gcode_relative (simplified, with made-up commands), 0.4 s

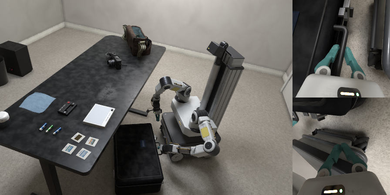R 267 -135 215, -10 49 -87, 17 -85 -50, 0. L 314 151 168, 21 -66 -72, -94 6 -33, 10. Camera 815 1239 1578, -23 -76 -61, -97 21 10

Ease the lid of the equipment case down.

T2 G91 G1 X-1.1 Y0.0 Z-11.6 A0.0 B0.0 C0.0 S9.0
